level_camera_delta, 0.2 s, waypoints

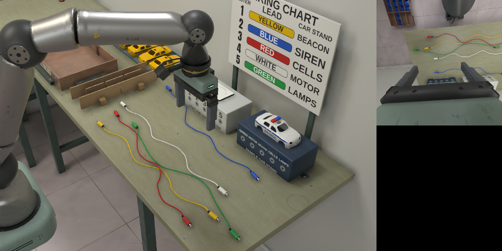R 15 608 817, 0 100 0, -60 0 80, 110. Camera 919, 0 62 78, 100 0 0

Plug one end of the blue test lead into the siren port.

R500500500500500500494
